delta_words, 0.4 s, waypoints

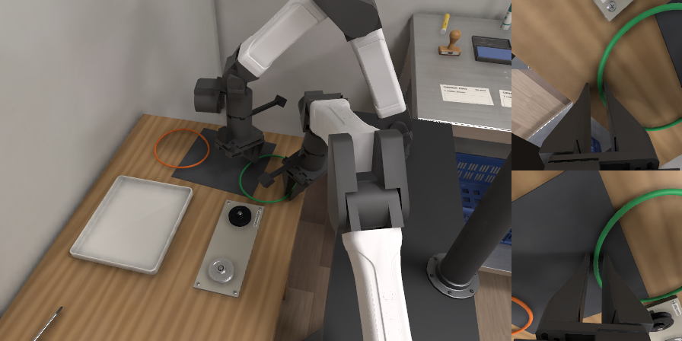R -23 692 686, -4 99 -16, 63 -10 -77, 14. L 58 694 569, -12 99 12, -66 -17 73, 16. Camera 707, -2 73 68, 100 3 0

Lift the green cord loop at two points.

R left 2 away 2 tipaway 0 close 13 L left 2 away 2 tipaway 0 close 13
